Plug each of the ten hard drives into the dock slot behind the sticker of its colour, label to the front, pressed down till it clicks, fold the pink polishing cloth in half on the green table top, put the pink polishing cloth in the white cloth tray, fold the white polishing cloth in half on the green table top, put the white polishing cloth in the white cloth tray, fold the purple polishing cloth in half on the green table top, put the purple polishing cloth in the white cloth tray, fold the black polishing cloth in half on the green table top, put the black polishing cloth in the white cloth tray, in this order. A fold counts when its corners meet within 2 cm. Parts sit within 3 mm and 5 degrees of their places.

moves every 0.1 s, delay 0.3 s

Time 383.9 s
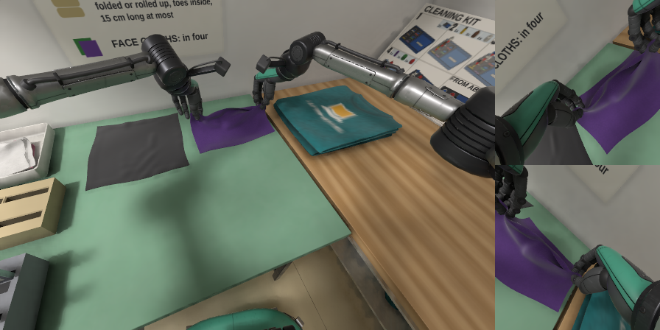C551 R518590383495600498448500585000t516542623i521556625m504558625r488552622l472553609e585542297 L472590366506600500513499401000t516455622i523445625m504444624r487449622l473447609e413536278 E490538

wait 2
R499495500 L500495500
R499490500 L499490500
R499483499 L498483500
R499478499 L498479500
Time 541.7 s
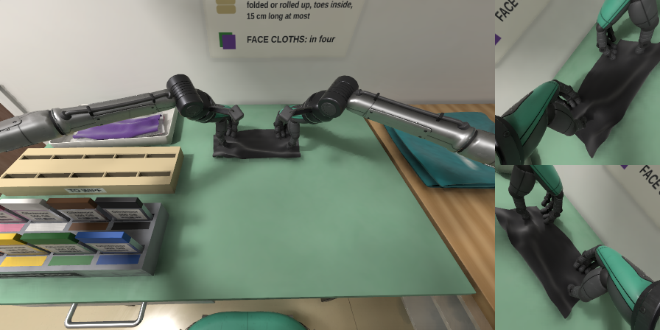C551 R531604356497600499459499591036t515522624i521573626m504573625r488574622l473575610e604551275 L489604358503600500457501410030t516473624i521429625m504428625r488433621l473431609e409545285 E500538

R498501501500498500500t501500500 L498501498500498500500
R497501503500496500500 L497501496500496500500
R496501504500494500500m500501501 L496501495500495500500t499504501i500499501m500499501r500498500l500498500
R496501504500494500500 L496501495500495500500t499507501i500497501m500498501r500494500l500494500
R495501505500494500500 L496501495500494500500t499508500i500496500m500497500r500491500l500491500
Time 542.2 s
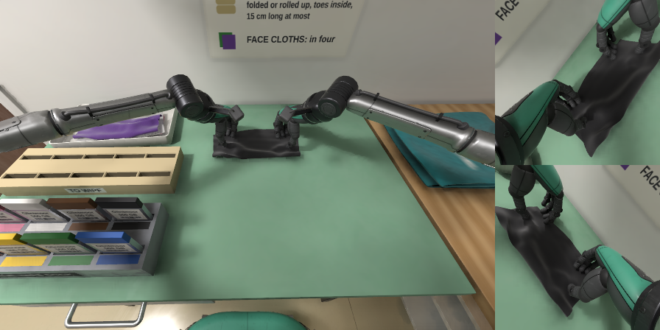C551 R530604356497600499456499590037t515521624i521573626m504573625r488574622l473575610e603551275 L489604357503600500460501408030t516474624i521429625m504428625r488433621l473431609e408545285 E500538

R495501505500494501500 L495502495500494500500t500507501
R495501504500494501500t500501501 L496502495500494500500t500507501m500498500
R496501504500494500500 L496502495500494500500t500506500
R496501504500495500500 L497502495500495500500t500507500
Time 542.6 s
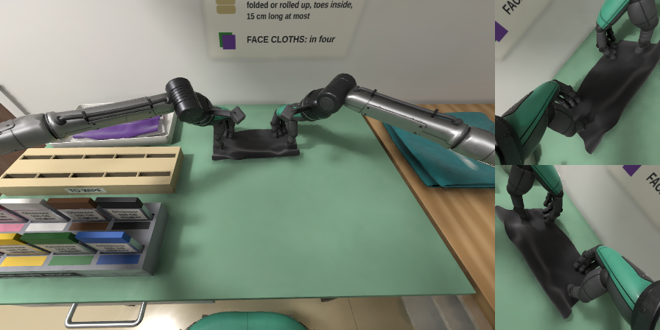C551 R529604358497600499449499586037t515521624i521573626m504573625r488574622l473575610e601551277 L487604355503600501467502406038t515478624i521425625m504425625r488425621l473423609e407545284 E500538

R496501504500496500500 L497502496499496500500t500507500
R497502502500497500500t500503499m500502500 L498502497499497500500t500507501
R498501501500498500500 L499501498
R499499501t500503499e500496501 L500499499500499500500
